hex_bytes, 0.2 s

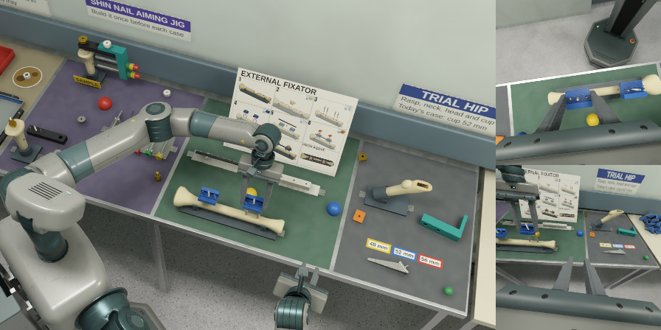R 251 1403 592, 30 64 70, 92 0 -39, 26. L 106 1492 854, -8 96 -26, -96 1 29, 60. Base. Camera 1635, 5 83 55, 100 -6 0

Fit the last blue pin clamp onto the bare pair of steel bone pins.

800800800800800800CCF7FE8058217F48407FC9D7800800800
